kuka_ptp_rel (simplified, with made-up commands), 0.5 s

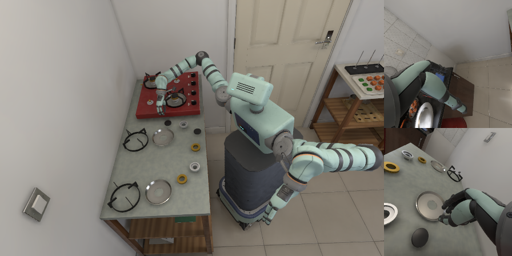R joints 86 124 -90 104 -47 59 108, 417 -473 138, -1 15 -99, 82 57 8, 14, tips 13 26 105, 20 52 105, 5 53 105. L joints 62 133 -19 106 144 -94 59, 400 427 385, 0 0 -100, -97 -26 0, 81, tips 13 10 103, 18 -89 104, 3 -90 105. Torso joints 156. Base. Camera 723 580 1118, -29 -62 -73, -85 51 -9

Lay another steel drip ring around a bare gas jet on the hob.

R: PTP_REL {A1 -0.76, A2 -15.19, A3 6.33, A4 2.15, A5 -7.48, A6 -7.99, A7 12.03}
L: PTP_REL {A1 0.17, A2 0.09, A3 -0.14, A4 0.05, A5 0.06, A6 0.01, A7 -0.04}
